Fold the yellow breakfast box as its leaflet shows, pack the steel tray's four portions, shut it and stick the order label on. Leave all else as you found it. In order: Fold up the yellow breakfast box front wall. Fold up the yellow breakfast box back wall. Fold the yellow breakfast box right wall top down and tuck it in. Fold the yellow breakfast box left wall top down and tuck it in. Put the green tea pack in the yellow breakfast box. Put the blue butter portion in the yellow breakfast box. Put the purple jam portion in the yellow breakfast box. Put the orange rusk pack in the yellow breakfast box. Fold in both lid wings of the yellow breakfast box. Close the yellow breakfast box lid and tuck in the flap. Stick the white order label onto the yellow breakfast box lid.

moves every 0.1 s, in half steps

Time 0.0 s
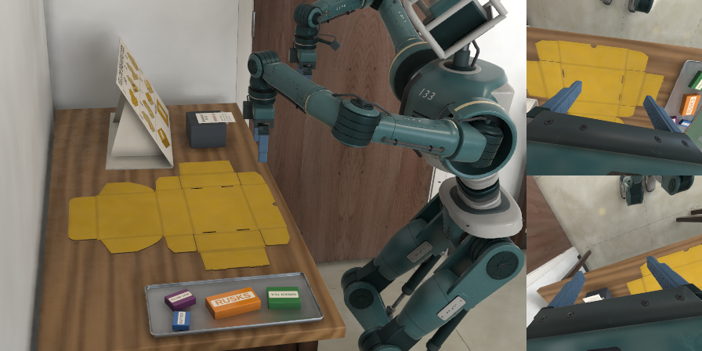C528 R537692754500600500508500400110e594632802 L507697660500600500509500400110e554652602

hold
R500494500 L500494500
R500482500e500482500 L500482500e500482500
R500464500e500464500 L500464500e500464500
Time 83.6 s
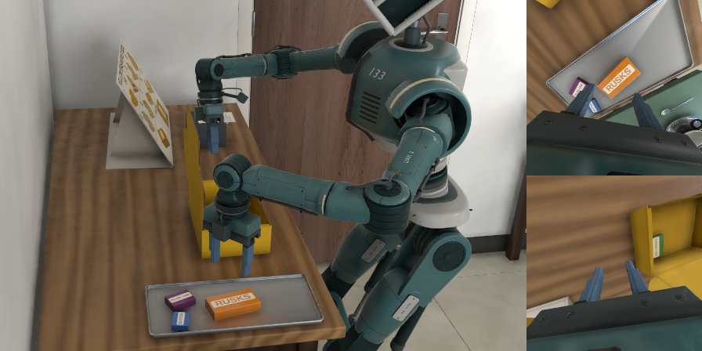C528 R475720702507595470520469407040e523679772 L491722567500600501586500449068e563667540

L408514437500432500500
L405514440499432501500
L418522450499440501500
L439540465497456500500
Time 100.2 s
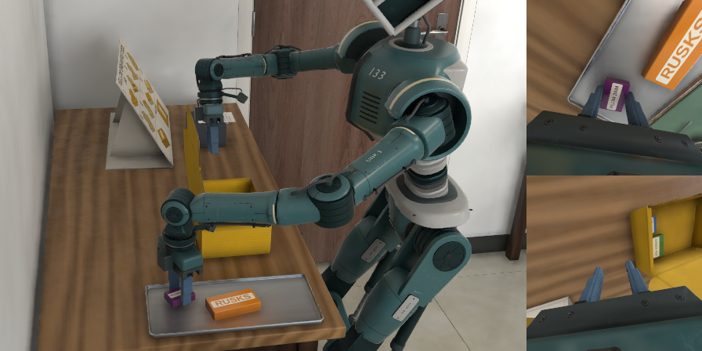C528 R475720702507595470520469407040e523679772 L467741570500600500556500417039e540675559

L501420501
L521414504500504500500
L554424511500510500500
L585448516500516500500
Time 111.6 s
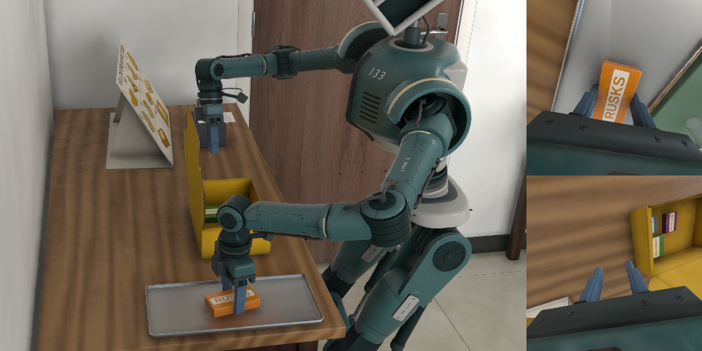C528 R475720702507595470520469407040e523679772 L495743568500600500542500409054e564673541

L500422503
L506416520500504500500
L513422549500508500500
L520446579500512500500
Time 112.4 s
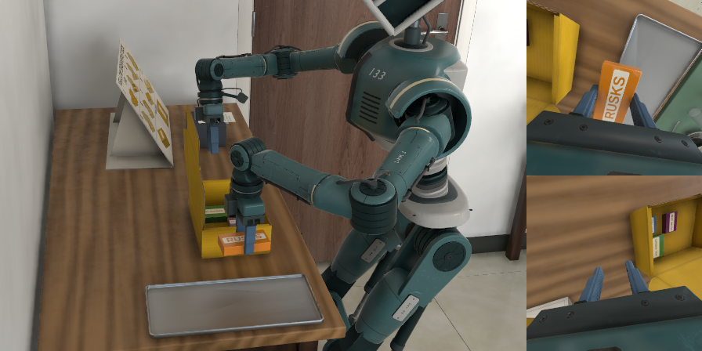C528 R475720702507595470520469407040e523679772 L500723595500600500529500404054e556669545

L484500610500510500500
L471500606500506500500
L464500605500506500500
L463500598
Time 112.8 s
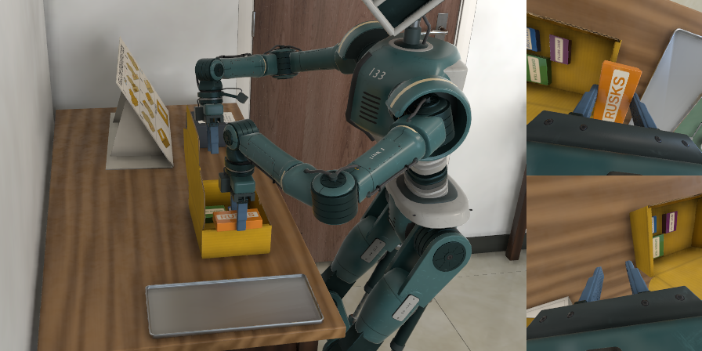C528 R475720702507595470520470407040e523679772 L495723616500600500524500403054e539672559

L465500587501504501500
L472500568
L482498544
L490498524
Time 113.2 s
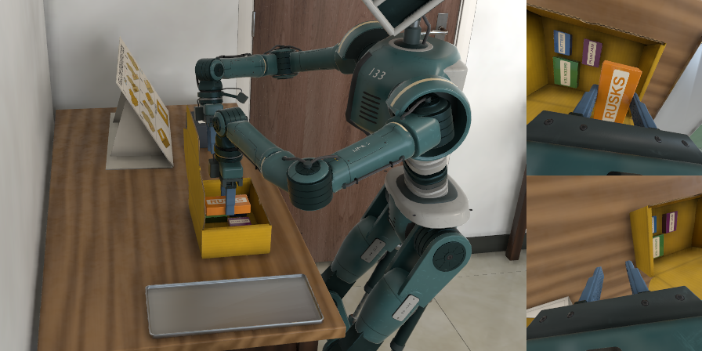C528 R475720702507595470520469407040e523679772 L488723634500600500521500402054e530673571

L497500509500502500500
hold
L500500500
hold
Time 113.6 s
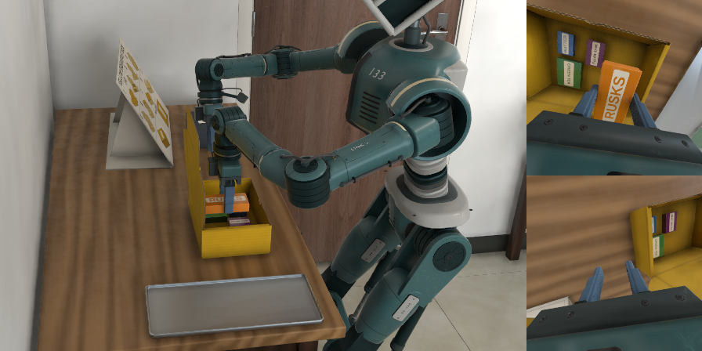C528 R475720702507595470520469407040e523679772 L488723635500600500520500402054e529672572

L500510500
L503528500
L503548500
L501566501
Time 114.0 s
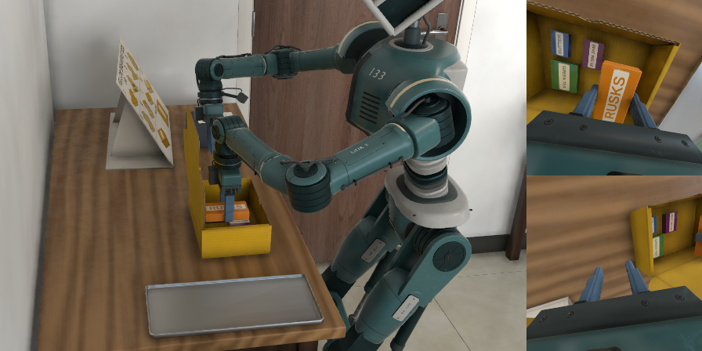C528 R475720702507595470520469407040e523679772 L488728635500600500521500402054e530675573

L501574501
L500568500
L500552500
L500534500
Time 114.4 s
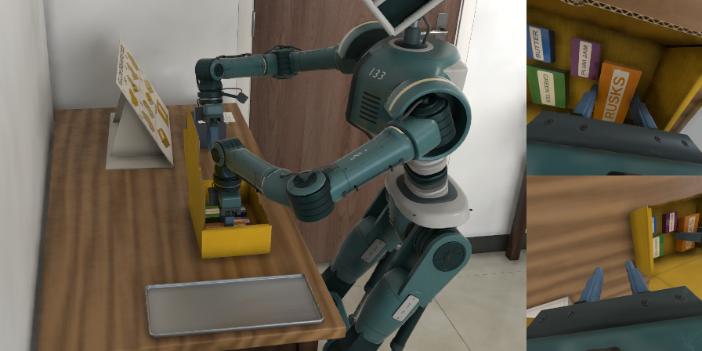C528 R475720702507595470520469407040e523679772 L488744635500600500521500402054e532681574

L500520500
hold
hold
hold
L500500500500500500511
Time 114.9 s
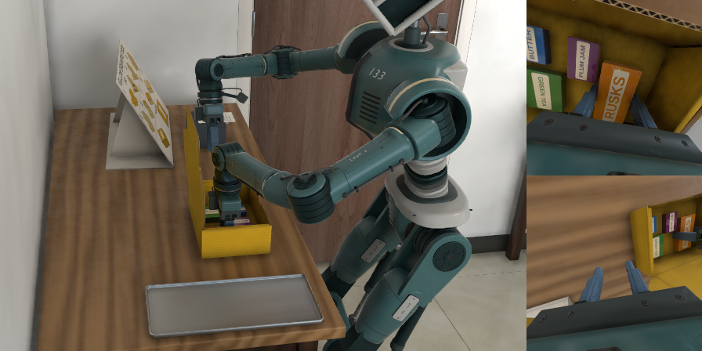C528 R475720702507595470520469407040e523679772 L488745635500600500520500402054e532682574

hold
hold
hold
hold
hold
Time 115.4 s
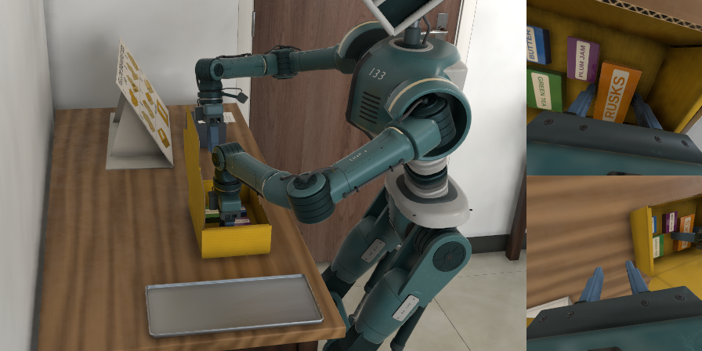C528 R475720702507595470520469407040e523679772 L488745635500600500520500402065e532682574

L500488500
L500470500
L500442500
L500416500
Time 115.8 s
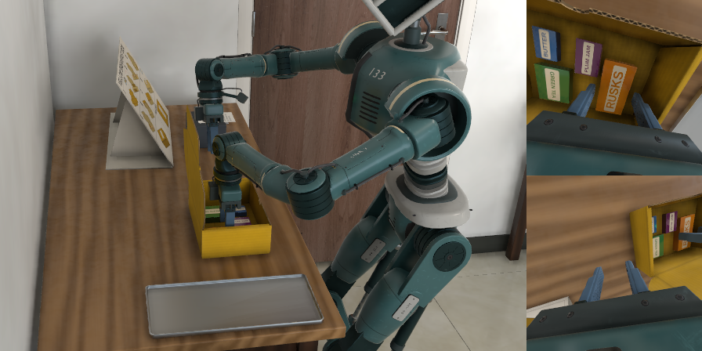C528 R475720702507595470520469407040e523679772 L488736635500600500520500402065e531679573

L504404490501500499500
L514406474504496496500
L528430449508492494500
L543468419510486493500
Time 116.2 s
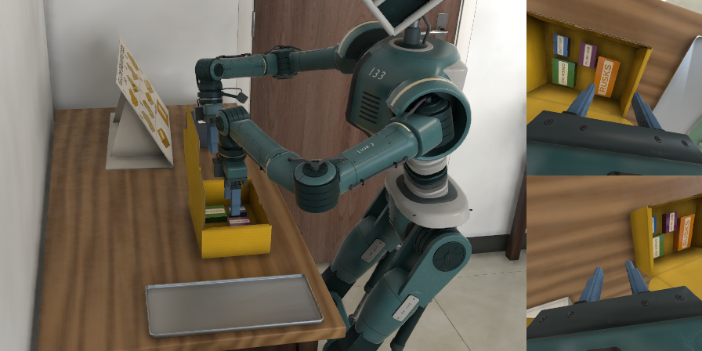C528 R475720702507595470520469407040e523679772 L493719627502600504524504403065e533671566

L553496401513482490500
L554504396517480489500
L546502405523472483500
L529500419532460476500
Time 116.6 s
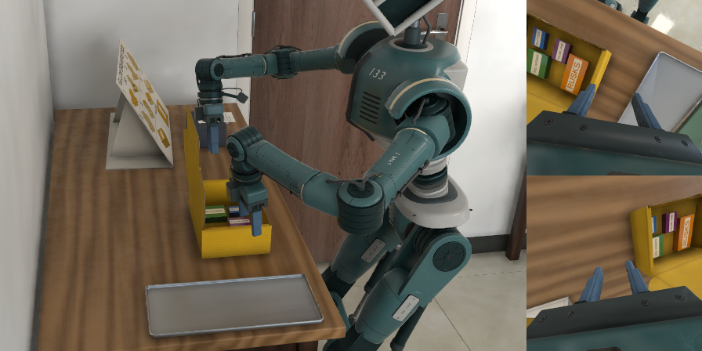C528 R475720702507595470520469407040e523679772 L503719606510597520543514411065e552671547

L512498433539452471500
L500496446542448471500
R501500490503500500500 L488496458542448471500
R504500476509500503500 L480496463542448469500
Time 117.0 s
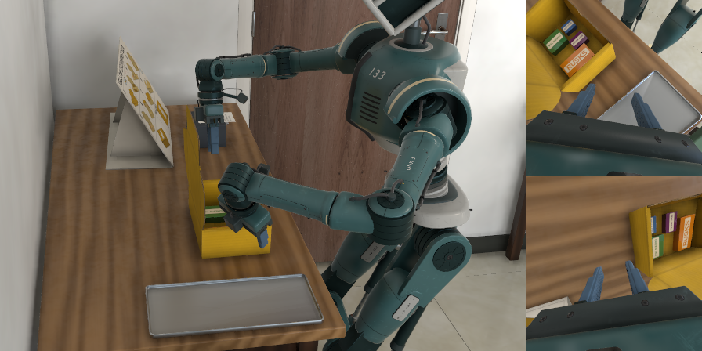C528 R475720701507595471520470407040e523679771 L503718596515585551573525436065e565672541

R510500453516500504500 L470494468542448469500
R514498432525502505500 L456492473542448471500
R516500418531502505500 L438490481541448473500
R518504411533502507500e444492403 L418490486542448471500
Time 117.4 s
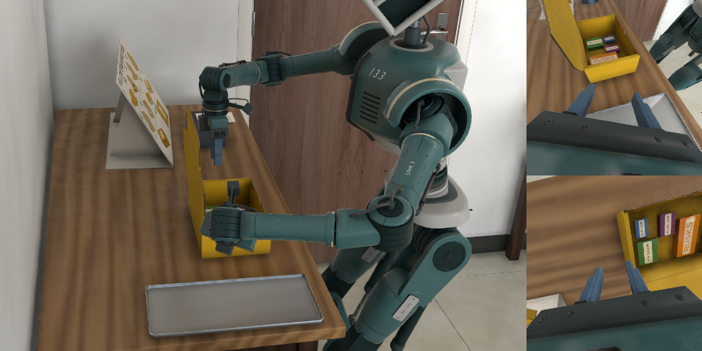C528 R479720685503600490520490403040e514680758 L491716590503558582597518483065e565676542

R515520428525502505500 L401490492542450471500
R508544460514500503500 L391490497539450471500
R504564487504500501500 L394490511530460479500
R501568499 L407494529517476489500
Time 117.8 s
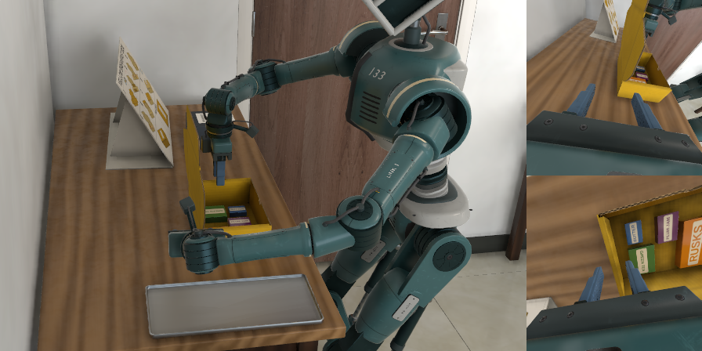C528 R481730677500600500520500402040e509682746 L469714590484535592598500518065e553682551

R500558500 L427496534507490496500
R500542500 L452498529
R501524499 L476500516
L492500506
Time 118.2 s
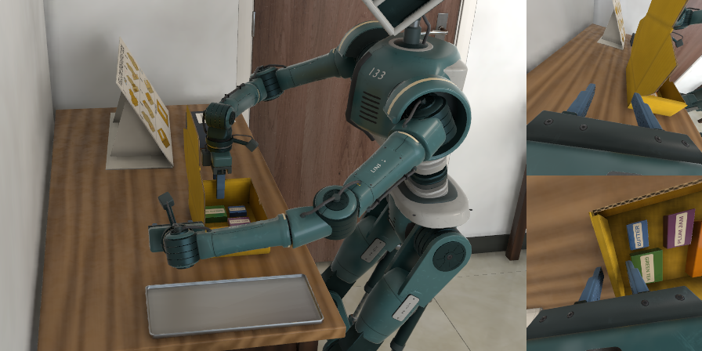C528 R481738677500600500520500402040e511686746 L460714595482534592598498520065e543682560

hold
hold
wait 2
R500500500500500500460 L500500500500500500495
L500502503
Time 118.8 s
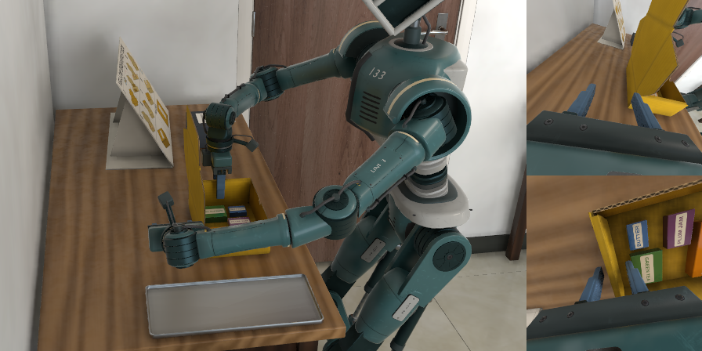C528 R481738677500600500520500402035e511686746 L460714595482534592598498520060e543682560

R499500499500498500500 L503502517
L507504532500498500500
R500500497 L520506539
L536504541
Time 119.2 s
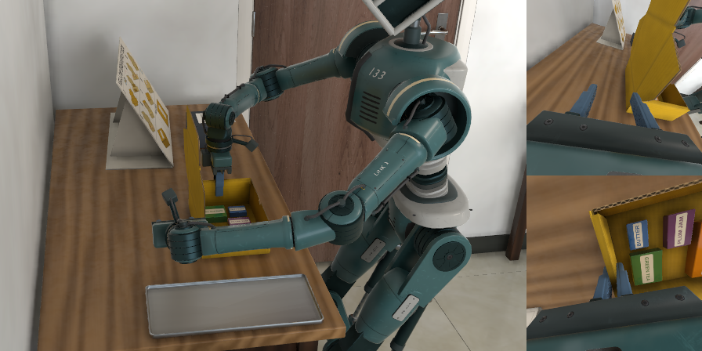C528 R480738677500600500521500402009e511686746 L462715601481534592598498521060e547684557

L551502536
L560498531
L555490541
L543482559500502500500
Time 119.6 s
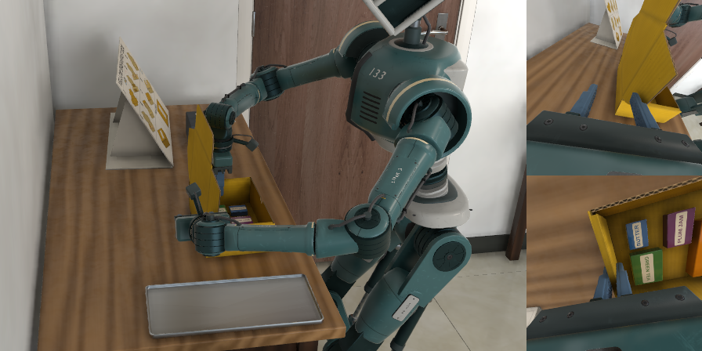C528 R481738677500600500522500402009e511686746 L473714608480534592598499522060e558686549

L520470565e508488489
L503458565
L488454558
L476458550
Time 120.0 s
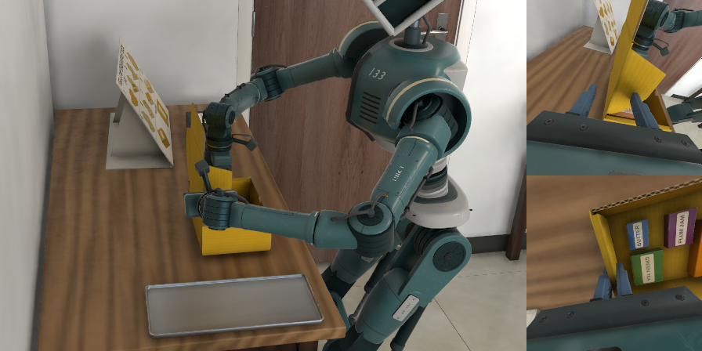C528 R480738677500600498521498402009e511686747 L476708619481535592598499521060e558683548

L473474536
L478488523
L486496511
hold
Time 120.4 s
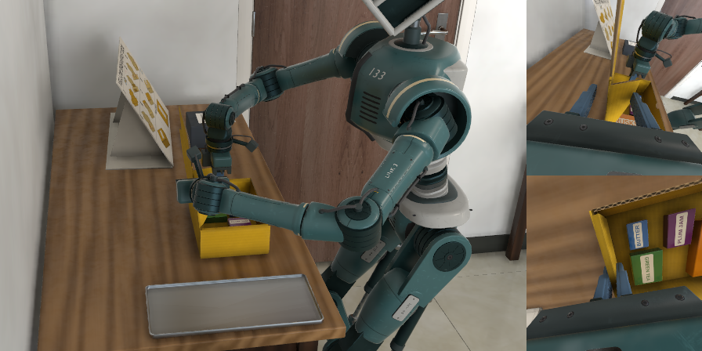C528 R480738677500600500520500402009e511686746 L471703626481534592598499521060e553683551

hold
L500500500
R500500500500498500514 L500500500500500500460
L504500501500500500460
L509500503500500500460
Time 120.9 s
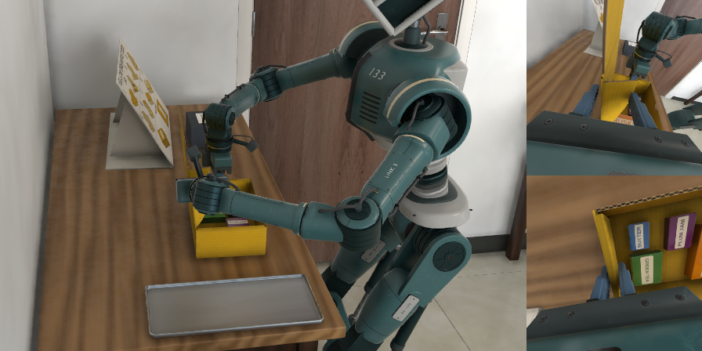C528 R480738677500600500520500402020e511686746 L471703626481534592598499521050e553683551

L507500501500498500460
L503500500500498500490
L500500500500500500490
R500498500 L500500500500500500475
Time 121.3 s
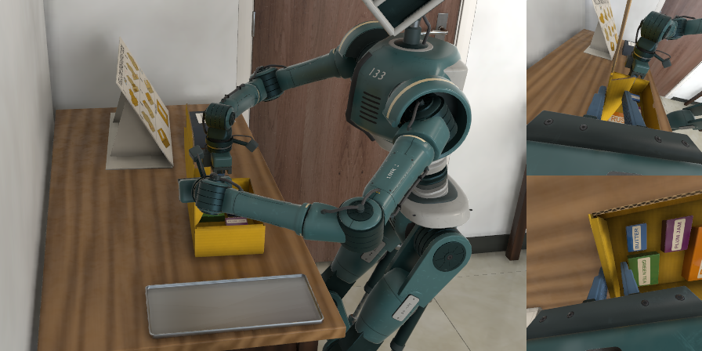C528 R480738677500600500521500402023e511686746 L472703626480534592598499521029e554683551

R500482500
R500462500
R500440500
R499426501 L499502501
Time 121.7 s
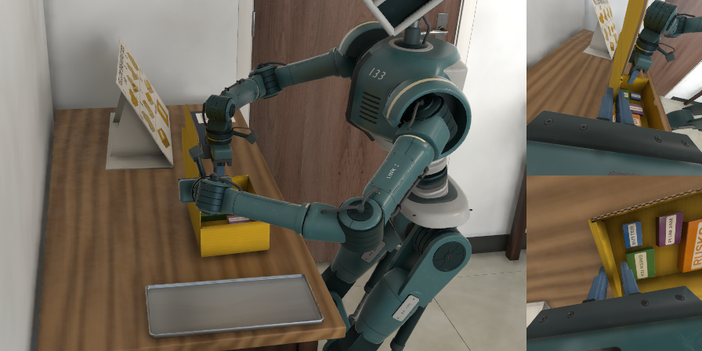C528 R480731677500600500520500402023e510683746 L472703626481534592598499521006e554683551

R494424514493500499500
R489432531484500496500
R479456561473500493500e527482575
R468478581463500492500e545488594
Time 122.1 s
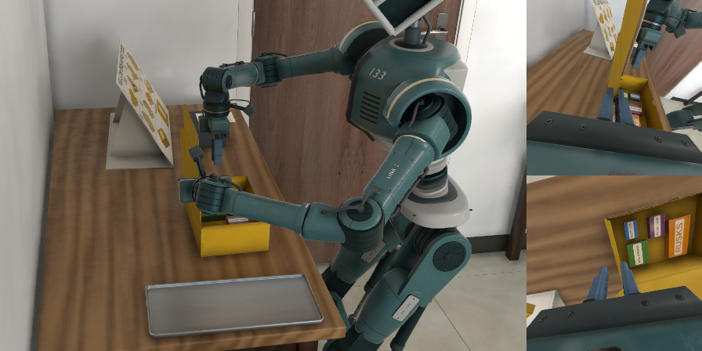C528 R479717682502600492521492403023e512678755 L472703626481534592598499521006e554683551

R460486587457500489500e552498587 L500502500500500500500
R450484577455500489500
R428476547452500489500
R410472518450500490500
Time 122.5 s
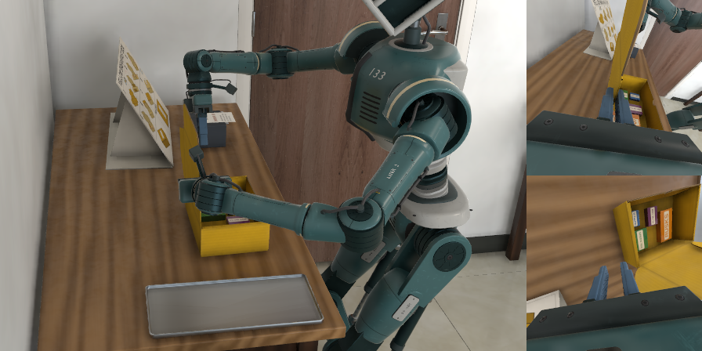C528 R466712700510589456518455413023e520678768 L472703626481534592598499521006e554683551

R414474485459500493500
R432476467470500493500
R456484462482500496500
R474490472490500499500
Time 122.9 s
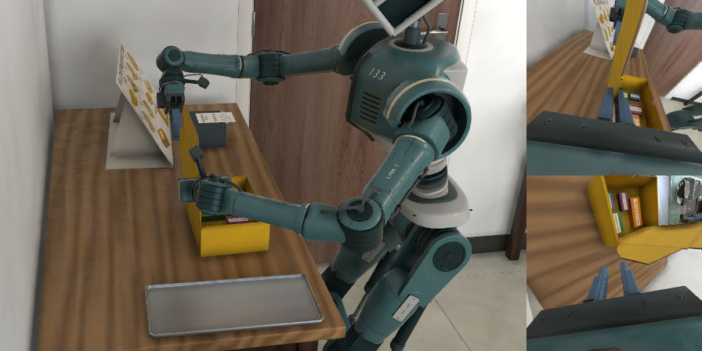C528 R451707695514575436515434426023e513679757 L472703626481534592598499521006e554683551

R490496485
hold
hold
hold
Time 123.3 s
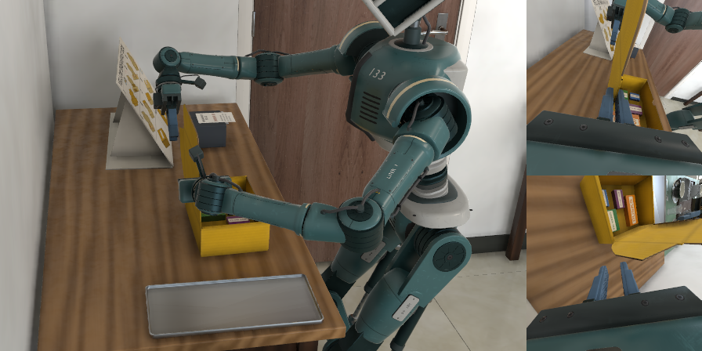C528 R450707693514574434515433427023e512678756 L472703626481534592598499521006e554683551

R487500499500498500477
R480498492500494500500
R491492463
R511488443
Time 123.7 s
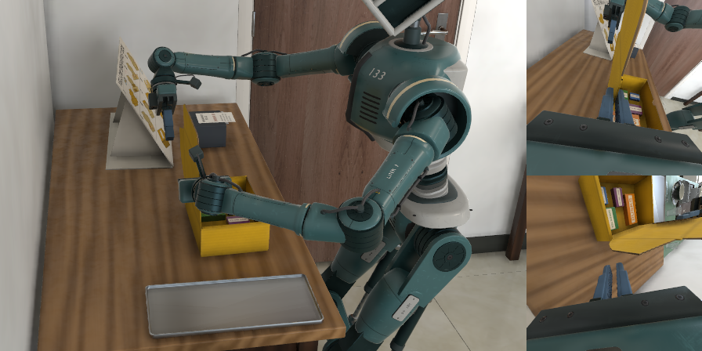C528 R448706692516574435517433428010e509677751 L472703626481534592598499521006e554683551

R532490453
R546492476
R561496490e527514546
R569498490
